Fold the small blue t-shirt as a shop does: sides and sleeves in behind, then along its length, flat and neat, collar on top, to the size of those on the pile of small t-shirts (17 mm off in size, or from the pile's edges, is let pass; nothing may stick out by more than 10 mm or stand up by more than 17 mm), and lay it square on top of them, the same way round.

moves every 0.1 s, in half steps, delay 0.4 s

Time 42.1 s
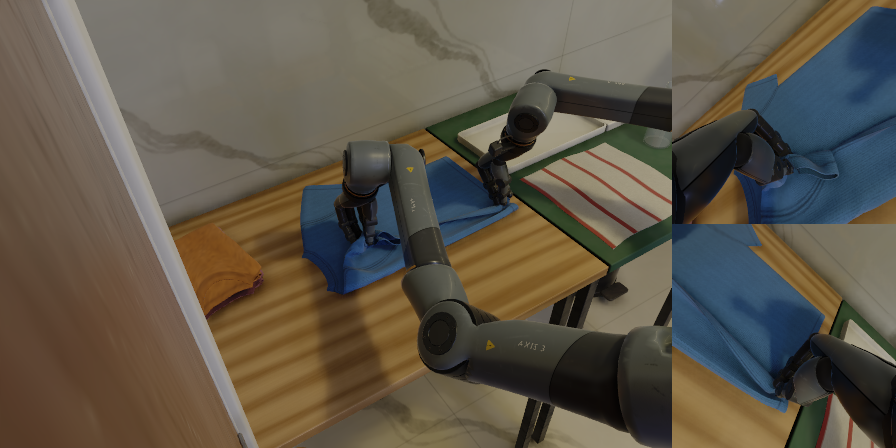C542 R568687464516594470457534583000t514539624i523546623m506552625r487548621e653627424 L494686441512596475544472414000t515462624i524450625m506449625r487453621e523645346

R500500502504500502500t506529487i499489495m500492496r500503501 L498500502504500500500t505471487i499516493m500507496r500497501
R500500502510500505500t504508496i500505500m500504499r499508500 L498498504508500502500t503490496i500497500m500494499r499489501
R500500502512500507500t503488500i502522502m500518501r498518501 L500498502510500505500t502511500i502484501m500486500r498479501
R500500502512500507500t503481500i502525501m500515500r498520500e516510501 L500498502510500505500t502518500i502480500m500483500r498478500
R500500502510500507500t501478501i502522500m500514499r499514500 L500502502508500504500t502522500i502480499m500485500
R498500502512500507500t500487500i501511500m500508499r499509499 L500500504510500505500t500512500i501488499m500490500r499492499
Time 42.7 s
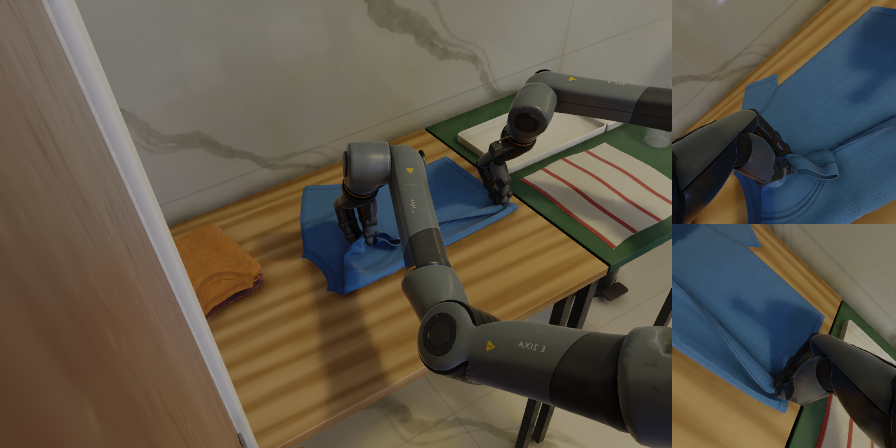C542 R567687464515595471456533584000t514539624i523546623m506553625r487548621e653627424 L494686441512596477544474414000t515462624i524450625m506448625r487452621e523645346

R498500502512500505500t500495500m500505500r500505500 L500500504510500505500t500504500i500496499
R498498502512500505500t500499500 L498500502510500505500
R498498502512500507500r500502500 L498500502510500505500t500499500i500501500
R500500502512500507500i500499500 L498502502508498504500e495506486
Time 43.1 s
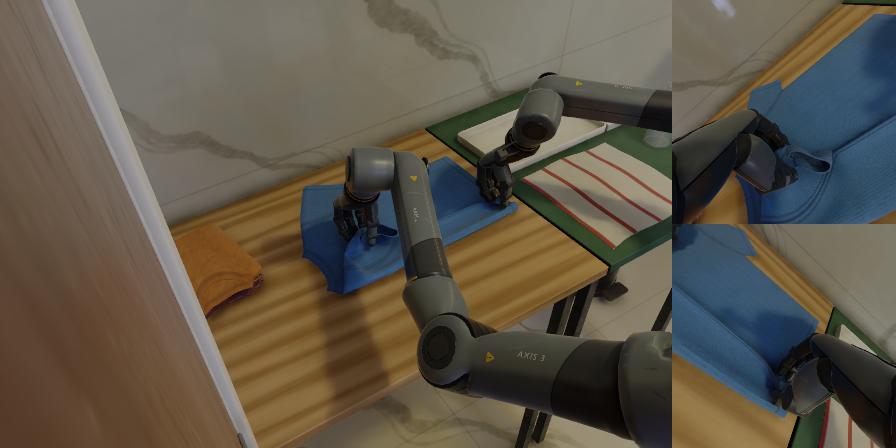C542 R567687465510597479455523586028t517525624i526570625m506569625r486568621e657629424 L493686442509598483545481413029t517477624i526431625m506431625r485429622e522648343

R500500504512500507500 L500498504510500505500
R500500502510500507500 L500500502510500505500
R498500502510500507500 L498500502510500505500
R498500504512502505500 L498500504508500504500
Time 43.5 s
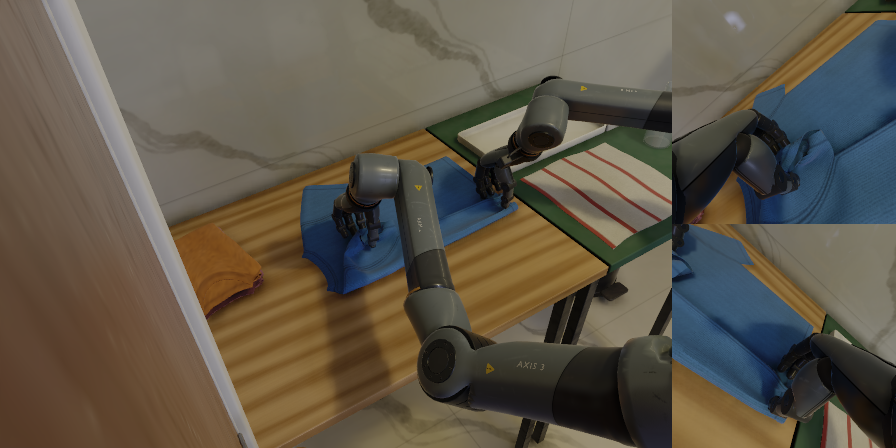C542 R566687466506599488454513588037t517520624i526574625m506574625r485573621e660629424 L493687443505599491545489412037t517481623i526427624m506426625r485426621e522650340

L500500502506500502500
hold
hold
hold
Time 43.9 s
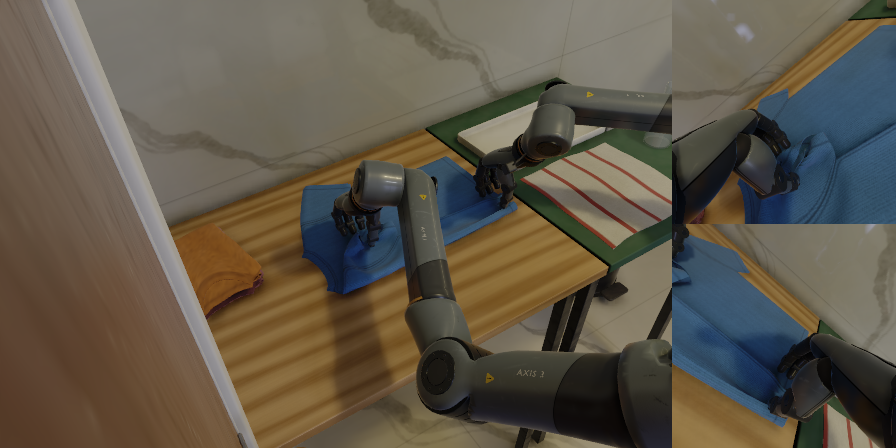C542 R566687467501600497454504589037t517520624i526573625m506574625r485574621e663630424 L492686444501600498546498411037t517480623i526427624m506426625r485426621e521652337

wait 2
R500496500 L498498506504500502500
R500492500 L493498512510500505500
R500490500 L493498514512500505500
R500490500 L493496514512500507500
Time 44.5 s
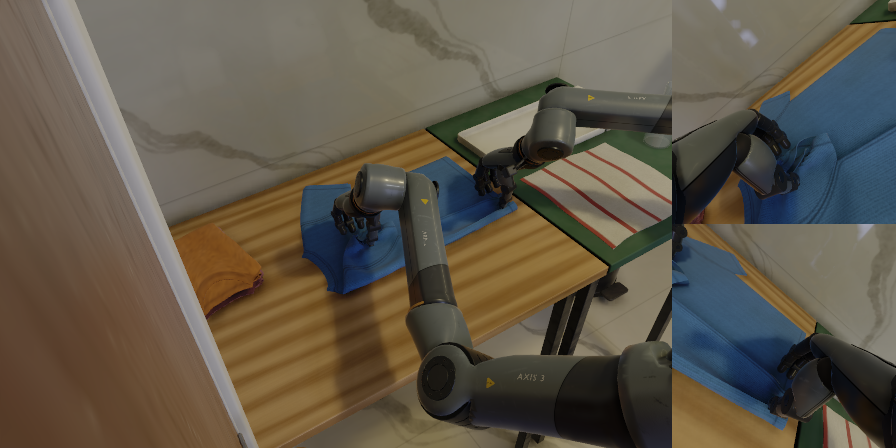C542 R566687467500600500454500589037t517520624i526573625m506574625r485574621e664630424 L492686444500600500546500411037t517480623i526427624m506426625r485426621e521653336

R500490500 L493496514512500507500
R500490500 L495498512512500505500
R498490504 L493500514
R498488506 L491498515
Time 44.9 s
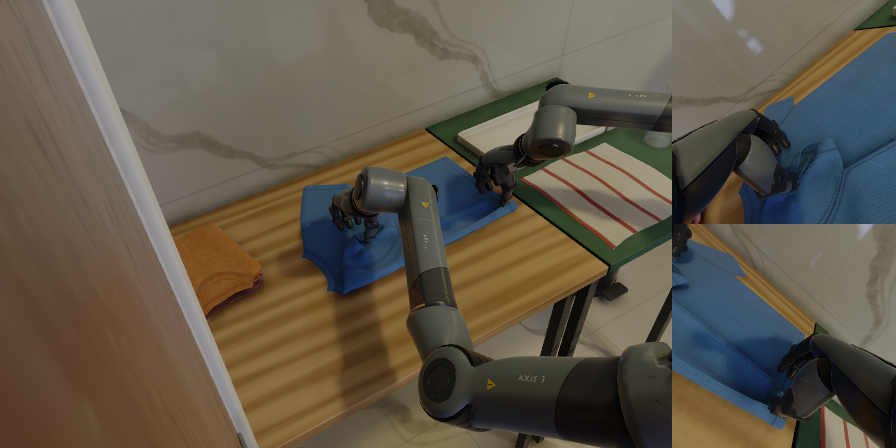C542 R566685467500600500454500589037t517520624i526573625m506574625r485574621e664629424 L491686447497600507546508411037t517480623i526427624m506426625r485426621e521653335

R496486508 L491498517
R496486508 L493498518
R496486508 L493498516
R498486508 L493498516
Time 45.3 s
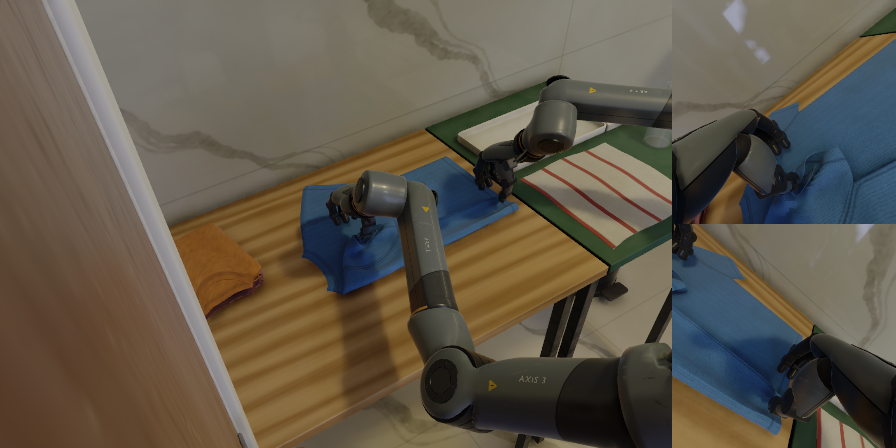C542 R565683468500600500454500589037t517520624i526573625m506574625r485574621e663628425 L489685451494599513545515412037t517480623i526427624m506426625r485426621e522654336

R496484508 L491498515
R495484510 L491496515
R491480515 L493490516
R486474525 L493482516
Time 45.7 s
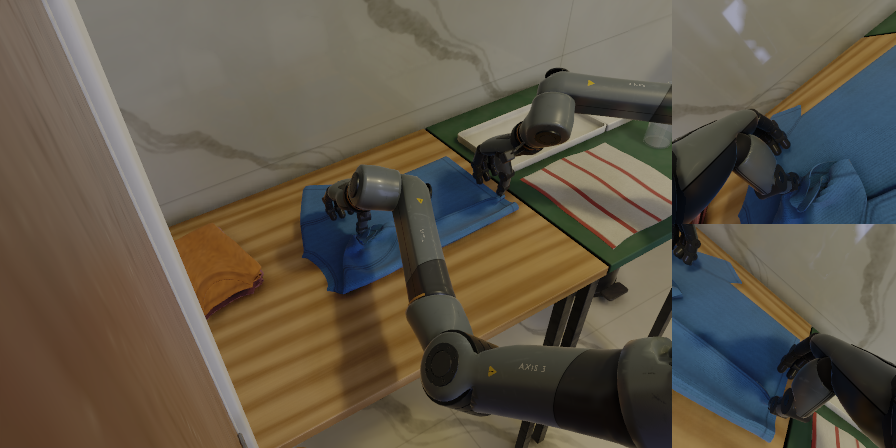C542 R565680470500600500454500589037t517520624i526573625m506574625r485574621e662627425 L487685454494599513545514412037t517480623i526427624m506426625r485426621e523652340

R484470529 L493478516
R484474529 L493476514
R488482525 L496468508500500502500
R491490521 L498460502
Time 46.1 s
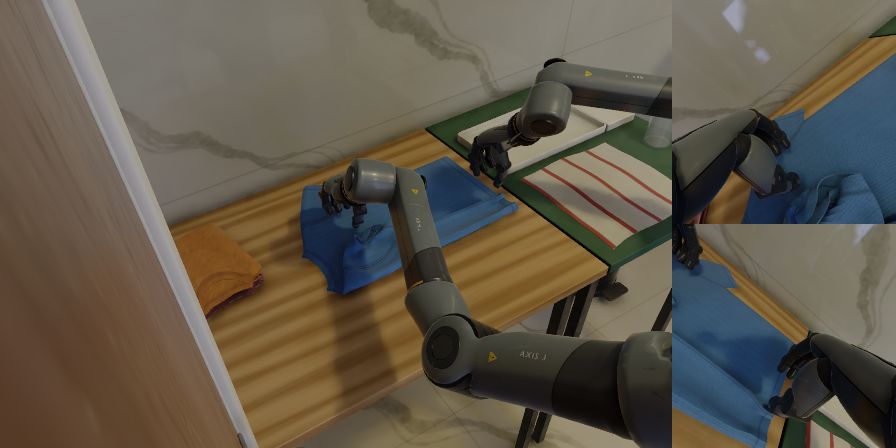C542 R563676473500600500454501589037t517520624i526573625m506574625r485574621e660625425 L485684458494599513545514412037t517480623i526427624m506426625r485426621e524649344

R491492519 L500456498
R491494517 L500458498
R493496510 L500472500
L500490500
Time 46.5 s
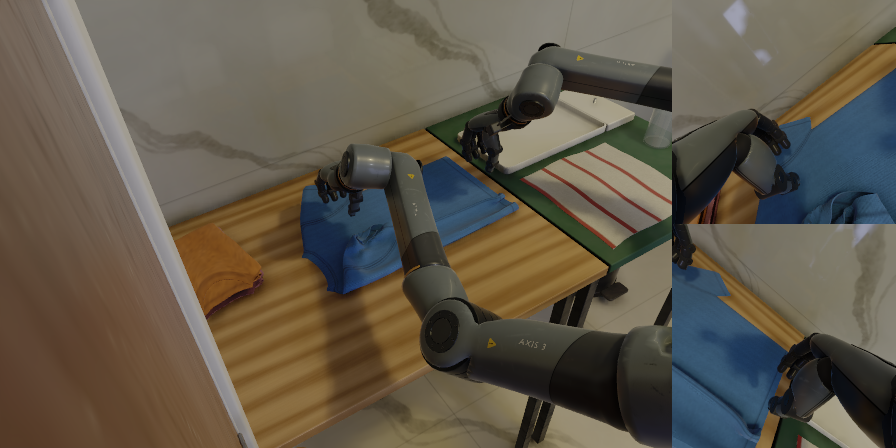C542 R560671479501600499454501589037t517520624i526573625m506574625r485574621e655622425 L484677460493599513545515412037t517480623i526427624m506426625r485426621e524645347

R500500500
hold
Rt500503500i500496500m500497500r500497500 Lt500498500i500502500m500503500r500503500
R504504492t500506500i499494500m500495500r500495500 L504504492t500496500i500504500m500505500r500505500
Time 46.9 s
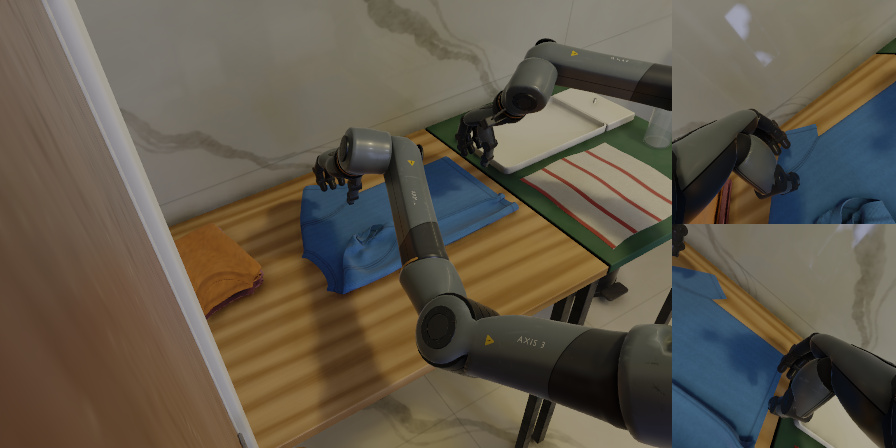C542 R558670482500600499454501589037t517520624i526573625m506574625r485574621e651621425 L484670460493599513545515412037t517480623i526427624m506426625r485426621e522643347

R509510485502500502500i499494500m500495500 L511510483498500498500t500496500i500504500m500505500
R513514479t500505500i499494500m500495500r500495500 L516514475496500498500t500496500i500504500m500505500r500505500
R514514475t500504500i499494500m500495500r500495500e526516500 L518514471496500498500t500497500i500504500m500505500r500505500
R516518471502500500500t500504500i499494500m500495500r500495500 L518516467496500498500t500497500i500504500m500505500r500505500
R514518469t500504500i499493500m500495500r500495500 L520518467496500498500t500497500i500504500m500505500r500505500
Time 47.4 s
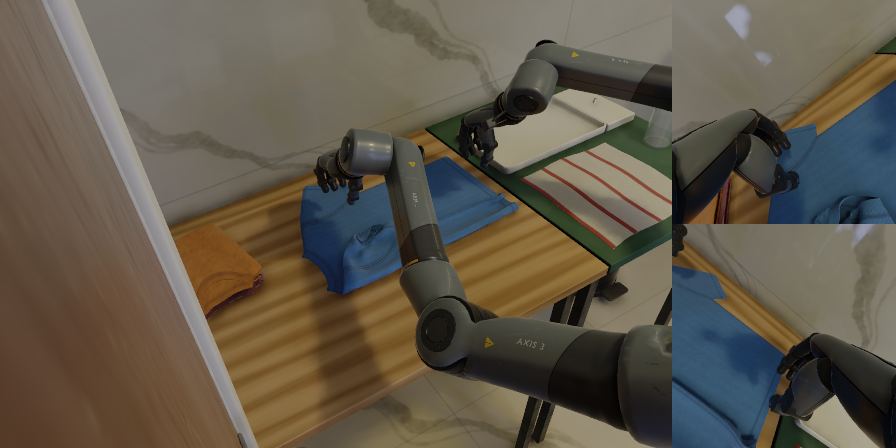C542 R559671481500600500454500589029t517523624i525569625m506570625r485570621e652621425 L485671459493599513545515412031t517478623i526430624m506430625r485429621e522643347

R516518469502500500500t500505500i499494500m500495500r500495500 L520520465496500498500t500496500i500504500m500505500r500505500
R516520469t500505500m500495500r500495500 L520520465496500498500i500504500m500505500r500505500e492518467
R518520469502500502500t500505500m500494500r500495500 L522520465494500498500t500496500i500504500m500505500r500505500
R516518469t500505500r500496500 L522518465494500498500t500496500i500504500m500504500r500504500
